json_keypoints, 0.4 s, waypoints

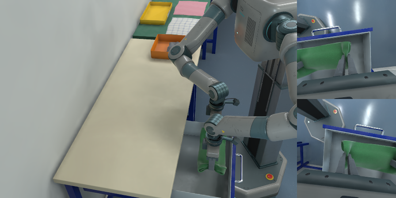R 356 224 843, 0 -1 -100, 45 89 -1, 9. L 448 408 841, -1 -1 -100, 46 89 -1, 10. Base. Camera 858 1165 1949, -15 -75 -64, -97 25 -6
{"right": {"points": [356.3, 225.3, 962.6, 349.8, 211.0, 842.7, 363.0, 237.3, 842.4]}, "left": {"points": [449.0, 408.6, 960.5, 454.7, 421.0, 840.3, 440.8, 394.1, 840.7]}, "base": [0.0, 0.0, 0.000]}

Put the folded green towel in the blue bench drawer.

{"right": {"points": [355.4, 224.3, 870.5, 349.5, 212.9, 750.5, 361.2, 235.5, 750.5]}, "left": {"points": [449.3, 409.5, 869.5, 455.4, 421.0, 749.5, 443.3, 397.5, 749.6]}, "base": [0.1, 0.0, 0.000]}
